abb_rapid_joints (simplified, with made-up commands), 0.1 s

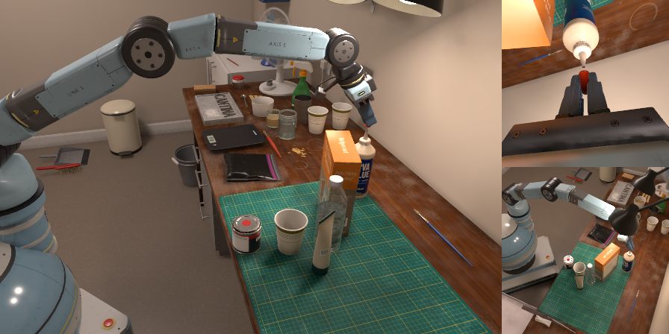R joints 55 58 4 40 -5 53 3, 754 -805 255, 28 -41 -87, 82 58 0, 13. Camera -202 -989 678, 73 43 -53, 50 -86 0
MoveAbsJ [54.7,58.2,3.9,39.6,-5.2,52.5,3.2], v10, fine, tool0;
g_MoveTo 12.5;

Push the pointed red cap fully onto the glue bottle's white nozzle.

MoveAbsJ [55.0,58.2,4.5,41.6,-5.8,50.5,3.6], v80, fine, tool0;
g_MoveTo 0.1;
